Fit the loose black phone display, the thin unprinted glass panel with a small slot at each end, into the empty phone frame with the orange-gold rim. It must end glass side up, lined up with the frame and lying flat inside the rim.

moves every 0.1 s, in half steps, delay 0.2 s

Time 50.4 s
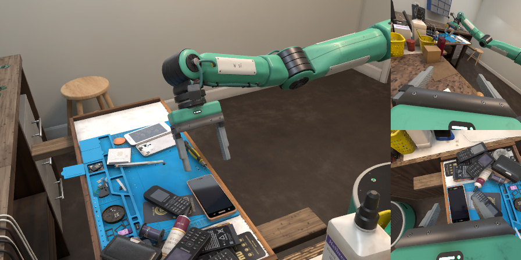C533 R504618403521584449407501463082e565596484 L666599366412524540538485591110e779641384

hold
hold
hold
hold
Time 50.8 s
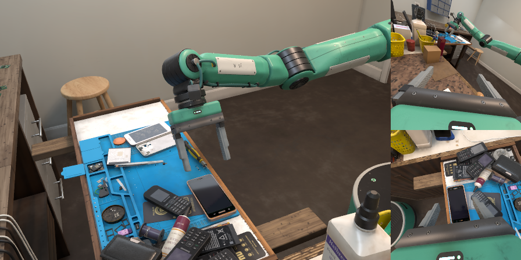C533 R504618403521584449407501463082e565596484 L666599366412524540538485591110e779641384

hold
hold
hold
hold
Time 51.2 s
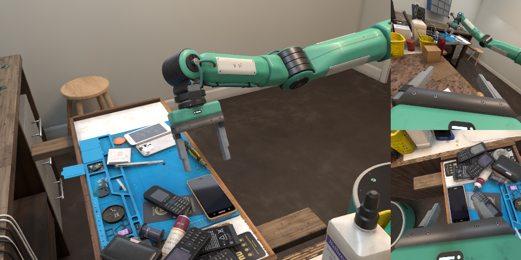C533 R504618403521584449407501463082e565596484 L666599366412524540538485591110e779641384

done
